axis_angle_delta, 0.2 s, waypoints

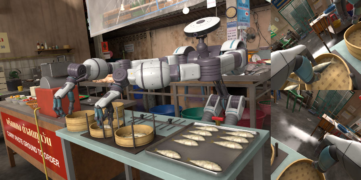R 1055 -364 112, 0 0 -100, 100 -1 0, 19, tips 21 38 153, 29 77 154, 6 77 155. L 980 -119 60, 6 3 -100, -100 -1 -6, 16, tips 22 -33 153, 23 -82 155, 9 -56 78. Base. Camera 1598 749 379, -69 -71 -15, -70 71 -11

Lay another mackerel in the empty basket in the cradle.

right position: 0.0 0.0 0.0; gripper: 1.9; thumb: 0.0 0.0 0.0; index: 0.0 0.0 0.0; middle: 0.0 0.0 0.0
left position: 0.0 0.0 -1.5; rotation: -0.26 -0.60 0.75 0.1; gripper: 0.1; thumb: 0.1 -1.1 -0.3; index: 0.2 1.2 -0.3; middle: 0.0 0.0 0.0
base: 0.0 0.0 0.0
